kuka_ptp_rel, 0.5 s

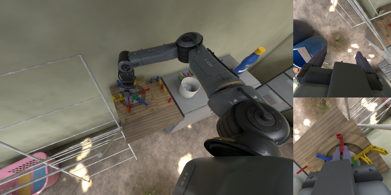R joints 82 48 -101 86 -69 15 10, 483 -259 163, -16 30 -94, 88 47 1, 11. L joints 167 46 -126 128 -82 53 159, 320 250 555, 0 0 -100, 0 -100 0, 94. Torso joints 528. Base. Head -55 62. Camera 197 -53 834, 27 -39 -88, -82 -58 0

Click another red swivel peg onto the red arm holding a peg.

R: PTP_REL {A1 -0.18, A2 -0.49, A3 -0.22, A4 -0.63, A5 -0.14, A6 -0.02, A7 -0.09}
R: GRIP(30.2)
L: PTP_REL {A1 -0.04, A2 0.03, A3 0.02, A4 0.07, A5 0.06, A6 -0.04, A7 0.10}
